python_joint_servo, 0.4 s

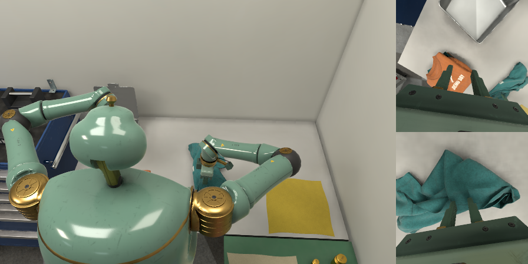R joints 85 49 -104 115 -128 81 -44, 406 -198 52, -1 9 -100, -100 2 1, 27. L joints 100 41 -89 111 -124 112 -118, 449 167 219, 0 0 -100, 49 -87 0, 43. Torso joints 327. Base. Camera -321 -246 1131, 67 7 -74, 10 -100 -1
right.servo_j([1.492, 0.863, -1.815, 2.004, -2.233, 1.411, -0.768])
right.gripper.move(0.027)
left.servo_j([1.745, 0.723, -1.559, 1.932, -2.161, 1.947, -2.054])
left.gripper.move(0.043)
torso.move(0.327)
base.move(0.000, 0.000, 0.000)

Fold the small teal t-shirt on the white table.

right.servo_j([1.469, 0.862, -1.821, 1.995, -2.249, 1.391, -0.760])
